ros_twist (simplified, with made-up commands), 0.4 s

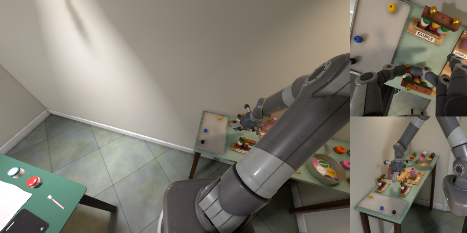R 481 -329 132, 21 -2 -98, -7 -100 1, 8, tips 0 -19 159, 30 101 174, 0 13 161, -30 101 173. Base. Camera 15 149 894, 62 -6 -78, -10 -100 0

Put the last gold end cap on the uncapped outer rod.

twist: {linear: {x: -0.121, y: -0.059, z: 0.041}, angular: {x: 0.01, y: -0.02, z: 1.26}}
gripper: {position: 0.000}
thumb: {thumb_x: 0.000, thumb_y: 0.000, thumb_z: 0.000}
index: {index_x: 0.000, index_y: 0.000, index_z: 0.000}
middle: {middle_x: 0.000, middle_y: 0.000, middle_z: 0.000}
ring: {ring_x: 0.000, ring_y: -0.004, ring_z: 0.001}
cmd_vel: {linear: {x: 0.000, y: 0.000}, angular: {z: 0.000}}
